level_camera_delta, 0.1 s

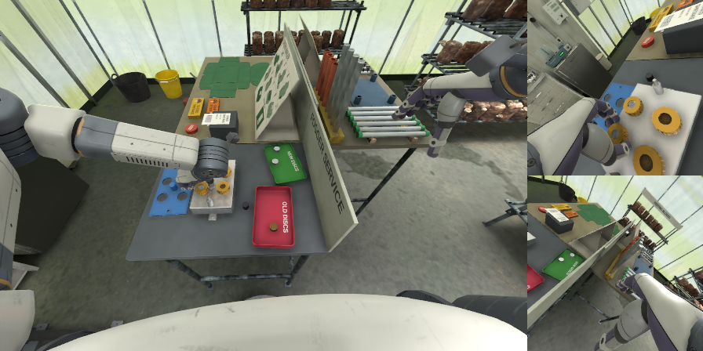R 307 245 307, 0 100 0, -10 0 99, 96, tips 15 -12 123, 21 106 124, 4 106 125, -13 107 122, -28 104 102. L -196 494 344, 0 100 0, 88 0 -47, 41, tips 24 -22 124, 24 -78 125, 6 -78 125, -10 -40 66, -21 -40 60. Base. Head -6 52. Camera 556, 0 79 61, 100 0 0

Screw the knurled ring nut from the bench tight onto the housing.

R499500501500500500500 L500501497500500500506t494506500i500500500m499500500r500500500l500500500 B500500500
